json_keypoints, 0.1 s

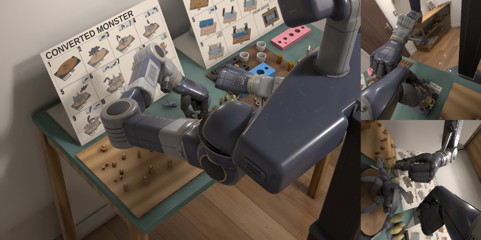R 469 -162 120, 69 -23 -68, 62 68 39, 0, tips 21 44 80, 17 47 124, 6 44 75, -10 40 66, -22 39 60. L 426 -34 97, -23 10 -97, 53 85 -4, 0, tips 16 -36 124, 16 -55 126, 7 -44 68, -10 -41 61, -21 -41 55. Base. Camera -402 787 1345, 50 -46 -73, -66 -75 1
{"right": {"points": [385.4, -133.9, 202.1, 462.4, -168.4, 116.2, 474.7, -154.7, 124.0], "thumb": [21.0, 43.8, 80.3], "index": [17.4, 46.7, 124.2], "middle": [6.0, 43.8, 74.6], "ring": [-9.9, 39.9, 66.0], "little": [-22.4, 38.6, 59.9]}, "left": {"points": [453.3, -45.2, 212.9, 431.1, -25.1, 96.2, 420.5, -42.1, 97.1], "thumb": [15.7, -35.5, 124.0], "index": [16.3, -55.5, 126.0], "middle": [6.6, -43.7, 67.9], "ring": [-10.0, -41.0, 60.9], "little": [-21.1, -40.5, 55.2]}, "base": [0.0, 0.0, 0.000]}

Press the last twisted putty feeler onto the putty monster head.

{"right": {"points": [385.3, -133.9, 202.1, 462.3, -168.5, 116.2, 474.6, -154.8, 124.1], "thumb": [21.0, 43.9, 80.1], "index": [17.1, 47.1, 124.6], "middle": [6.0, 43.2, 74.8], "ring": [-10.0, 39.9, 66.6], "little": [-22.0, 38.6, 60.6]}, "left": {"points": [454.3, -44.4, 211.6, 431.3, -23.7, 95.2, 420.7, -40.6, 96.0], "thumb": [16.1, -40.0, 122.6], "index": [17.0, -50.6, 124.5], "middle": [6.6, -43.7, 67.8], "ring": [-10.1, -41.1, 60.8], "little": [-20.7, -40.6, 55.1]}}
